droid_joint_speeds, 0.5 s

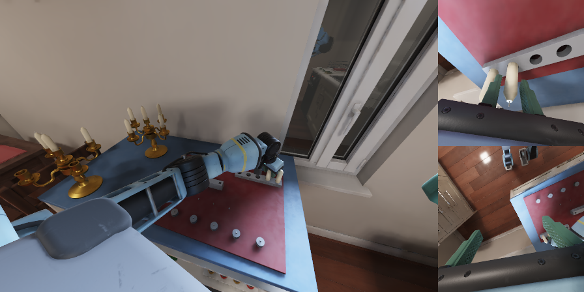R joints 139 34 -67 109 128 -116 89, 335 -147 480, 0 0 -100, 0 100 0, 110. L joints 90 5 -62 43 54 -70 8, 705 78 74, 32 -15 -94, 42 91 0, 33. Torso joints 447. Base. Head 30 36. Camera 166 44 585, 70 40 -59, 50 -87 0

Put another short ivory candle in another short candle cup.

[0.00, 0.00, 0.00, 0.00, 0.00, 0.00, 0.00, 0.00, 0.00, 0.00, 0.00, 0.00, 0.00, 0.00, 0.00, 1.00, 0.000, 0.000, 0.000, 0.000, 0.00, 0.00]
